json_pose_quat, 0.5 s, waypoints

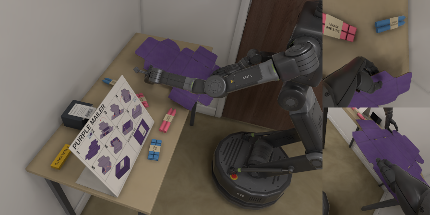R 318 -92 738, 13 8 -99, 83 54 15, 30, tips 56 104 75, 27 143 97, 4 153 102, -18 144 97, -40 123 85. L 704 172 874, 45 -89 -5, -27 -19 94, 19, tips 15 -29 125, 21 -61 126, 4 -64 125, -12 -65 122, -28 -68 109. Base. Camera 92 1179 1769, 33 -62 -71, -88 -48 1
{"right": {"position": [0.318, -0.092, 0.738], "rotation": [0.036, 0.476, 0.876, 0.064], "gripper": 0.030, "thumb": [0.056, 0.104, 0.075], "index": [0.027, 0.143, 0.097], "middle": [0.004, 0.153, 0.102], "ring": [-0.018, 0.144, 0.097], "little": [-0.040, 0.123, 0.085]}, "left": {"position": [0.704, 0.172, 0.874], "rotation": [0.633, 0.724, 0.051, 0.269], "gripper": 0.019, "thumb": [0.015, -0.029, 0.125], "index": [0.021, -0.061, 0.126], "middle": [0.004, -0.064, 0.125], "ring": [-0.012, -0.065, 0.122], "little": [-0.028, -0.068, 0.109]}, "base": [0.000, 0.000, 0.000]}

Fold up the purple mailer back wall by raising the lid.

{"right": {"position": [0.318, -0.093, 0.737], "rotation": [0.034, 0.478, 0.876, 0.062], "gripper": 0.029, "middle": [0.002, 0.153, 0.102], "little": [-0.040, 0.122, 0.086]}, "left": {"position": [0.708, 0.127, 0.874], "rotation": [0.633, 0.725, 0.049, 0.269], "gripper": 0.000, "thumb": [0.015, -0.039, 0.125], "index": [0.021, -0.051, 0.126], "middle": [0.004, -0.054, 0.126], "ring": [-0.012, -0.055, 0.122], "little": [-0.028, -0.058, 0.109]}}
